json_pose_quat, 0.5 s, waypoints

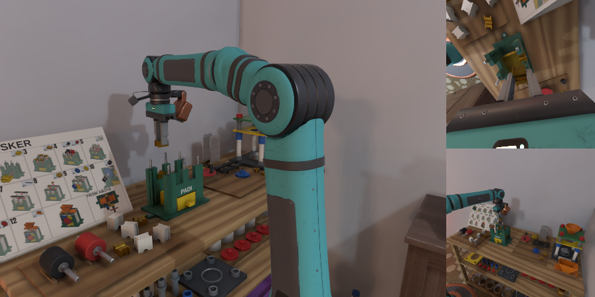R 672 -124 230, 0 1 -100, 100 -9 0, 25. Base. Camera -149 453 464, 66 -70 -26, -73 -69 0
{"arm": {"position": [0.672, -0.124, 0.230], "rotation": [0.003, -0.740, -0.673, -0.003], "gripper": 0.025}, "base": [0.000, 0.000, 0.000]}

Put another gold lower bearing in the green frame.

{"arm": {"position": [0.683, -0.173, 0.203], "rotation": [0.000, -0.688, -0.726, 0.002], "gripper": 0.000}}
